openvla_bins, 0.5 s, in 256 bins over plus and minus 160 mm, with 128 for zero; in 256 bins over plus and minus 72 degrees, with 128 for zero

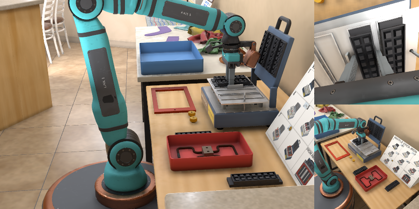R 289 -93 1685, 3 94 35, -6 -35 94, 42. Camera 639, -3 -94 -35

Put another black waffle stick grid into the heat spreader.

128 128 128 128 128 128 132
